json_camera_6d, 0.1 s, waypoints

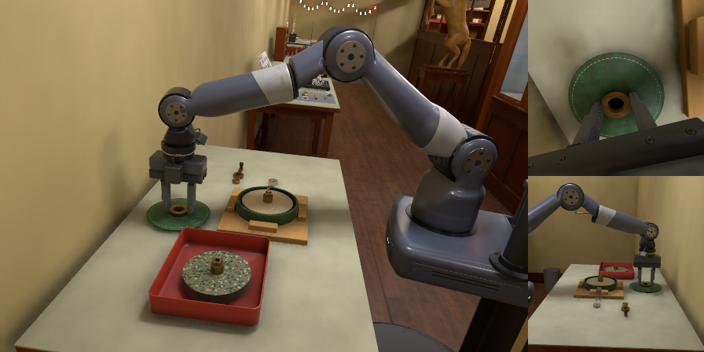R -188 68 824, -9 91 41, 99 12 -5, 41. Base. Camera 440, 8 -91 -41
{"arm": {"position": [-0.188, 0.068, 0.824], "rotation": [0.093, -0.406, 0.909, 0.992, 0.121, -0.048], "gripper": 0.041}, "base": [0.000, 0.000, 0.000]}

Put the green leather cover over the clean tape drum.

{"arm": {"position": [-0.165, 0.032, 0.811], "rotation": [0.093, -0.403, 0.910, 0.992, 0.111, -0.053], "gripper": 0.031}, "base": [0.000, 0.000, 0.001]}
